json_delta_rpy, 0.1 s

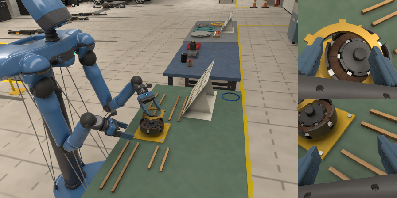R 485 -152 132, 64 52 -57, 63 -77 1, 94. L 558 78 124, 62 -52 -59, -64 -77 0, 76. Base. Camera 918 -1006 848, -29 82 -49, 95 30 -6

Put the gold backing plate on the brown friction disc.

{"left": {"position": {"x": 0.0, "y": -8.2, "z": -7.1}, "rotation": {"roll": 0.3, "pitch": 0.1, "yaw": -0.4}, "grip": 0.83}}
